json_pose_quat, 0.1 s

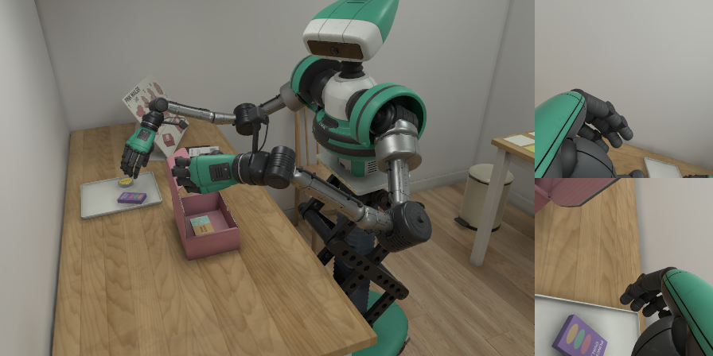R 657 -269 970, 31 -13 -94, 48 88 4, 72, tips 14 3 124, 21 90 126, 4 90 125, -13 91 122, -27 91 109. L 557 243 1212, 16 -95 -26, -99 -16 -1, 32, tips 15 -23 124, 21 -70 125, 4 -70 125, -13 -70 121, -27 -73 109. Base. Camera 685 1074 1605, -30 -83 -47, -94 35 -2
{"right": {"position": [0.657, -0.269, 0.970], "rotation": [0.168, 0.248, 0.954, -0.022], "gripper": 0.072, "thumb": [0.014, 0.003, 0.124], "index": [0.021, 0.090, 0.126], "middle": [0.004, 0.090, 0.125], "ring": [-0.013, 0.091, 0.122], "little": [-0.027, 0.091, 0.109]}, "left": {"position": [0.557, 0.243, 1.212], "rotation": [0.392, 0.603, -0.517, 0.465], "gripper": 0.032, "thumb": [0.015, -0.023, 0.124], "index": [0.021, -0.070, 0.125], "middle": [0.004, -0.070, 0.125], "ring": [-0.013, -0.070, 0.121], "little": [-0.027, -0.073, 0.109]}, "base": [0.000, 0.000, 0.000]}

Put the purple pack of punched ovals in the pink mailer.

{"right": {"position": [0.664, -0.269, 0.970], "rotation": [0.175, 0.229, 0.957, -0.021], "thumb": [0.015, 0.003, 0.124], "middle": [0.004, 0.089, 0.125], "little": [-0.028, 0.092, 0.108]}}
